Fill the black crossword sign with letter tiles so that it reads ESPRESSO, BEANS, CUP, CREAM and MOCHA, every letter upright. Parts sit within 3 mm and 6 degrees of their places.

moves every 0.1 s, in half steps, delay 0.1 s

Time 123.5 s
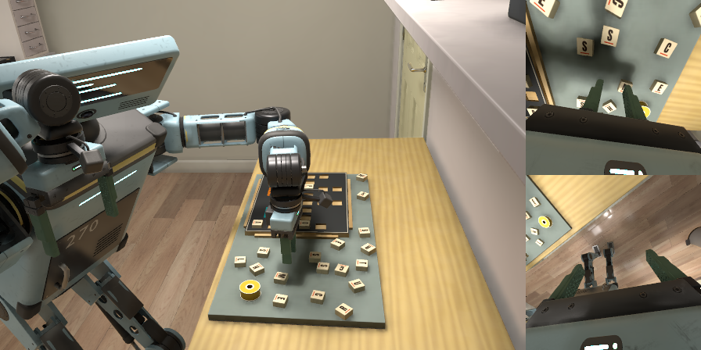C526 R424595404499600500453500412110e367568360 L504659468500600501472501404036e499608544

L479510417498506499500e490506422
L483514434498504499500e489506434
L488518456499504502500
L494516473
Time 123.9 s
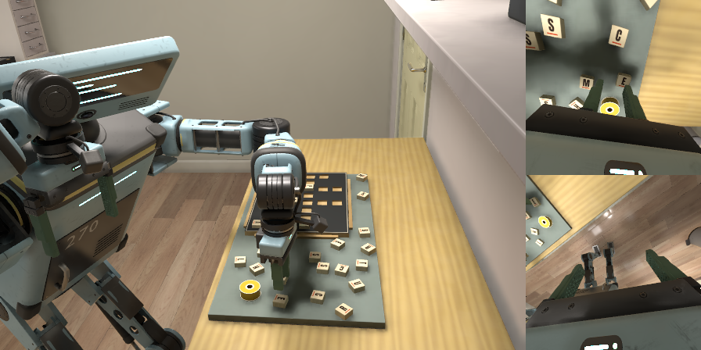C526 R423595404499600500452500412110e367568360 L499661448500600501467501405036e496610524

L498512490
hold
L500504500
hold
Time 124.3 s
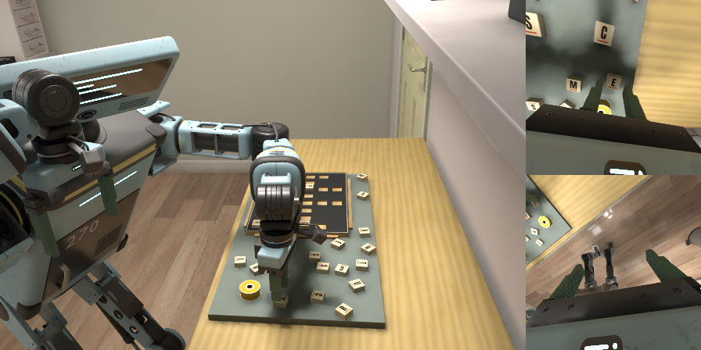C526 R424595404499600500452500412110e367568360 L498664446499600500467500406036e496611523

hold
hold
L500510500
L500522500
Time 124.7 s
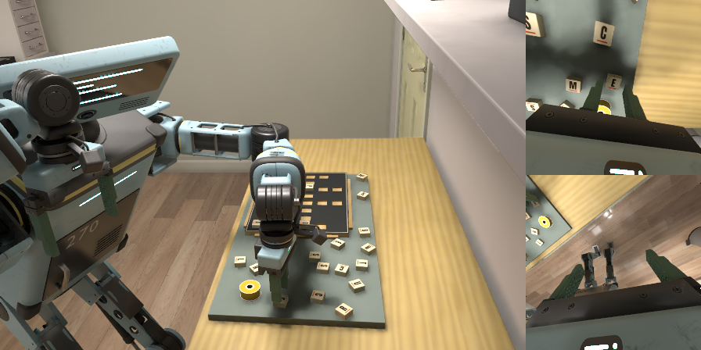C526 R424595404499600500452500412110e367568360 L498664446499600500467500406036e496611523

L500524500
L500516500
L500510500
hold
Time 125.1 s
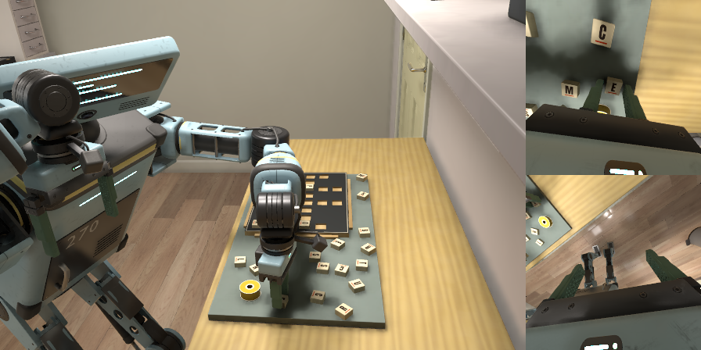C526 R424595404499600500452500412110e367568360 L498668446499600500467500406036e496613523

L500502500
L500500500500500500464
hold
hold
